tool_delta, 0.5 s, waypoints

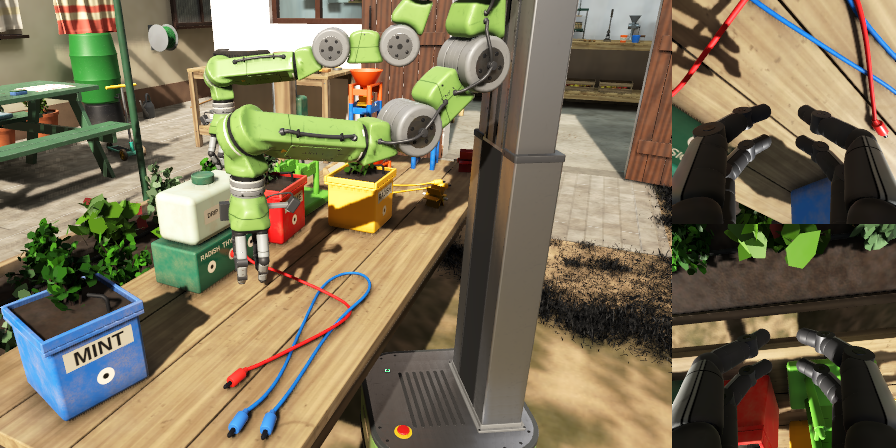R -305 415 1440, 2 100 -1, 50 0 86, 26, tips 18 -21 147, 18 21 146, -18 21 147, -18 -22 147. L -157 442 846, -4 100 1, 26 2 -96, 27, tips 18 21 147, 18 -21 147, -18 -21 146, -18 21 146. Base. Camera 542, 0 38 92, 100 1 0

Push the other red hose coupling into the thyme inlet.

R500499500500500500501t500500500i500500500m500500500r500499500 L475645524497504426499i500500500m500500500r500500500 B500500500
